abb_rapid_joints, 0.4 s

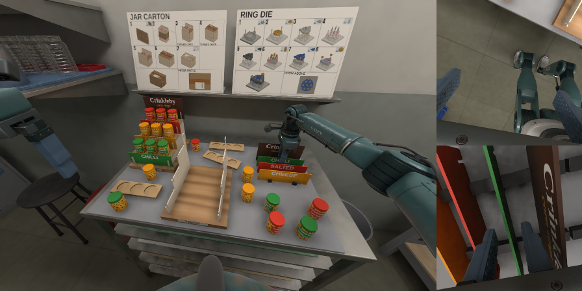R joints 76 34 -70 55 -107 94 -60, 600 -307 75, -1 -1 -100, 98 -19 -1, 28. L joints 3 125 26 123 -46 92 -139, 296 293 331, 0 0 -100, 0 -100 0, 110. Torso joints 406. Base. Head -2 36. Camera 117 -4 500, 81 -3 -59, -4 -100 0
T_ROB_R: MoveAbsJ [75.8,33.8,-69.8,55.5,-106.8,93.6,-60.0], vmax, fine, tool0;
T_ROB_R: g_MoveTo 28.5;
T_ROB_L: MoveAbsJ [2.8,125.1,25.7,122.5,-45.7,91.6,-139.4], vmax, fine, tool0;
T_ROB_L: g_MoveTo 110.0;
Set_torso [406.1];
Set_base [0.0,0.0,0.0];
Set_head [-2.4,35.8];

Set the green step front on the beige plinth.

T_ROB_R: MoveAbsJ [73.7,33.3,-70.4,54.3,-107.4,90.8,-60.5], vmax, fine, tool0;
Set_base [-0.2,0.1,0.0];
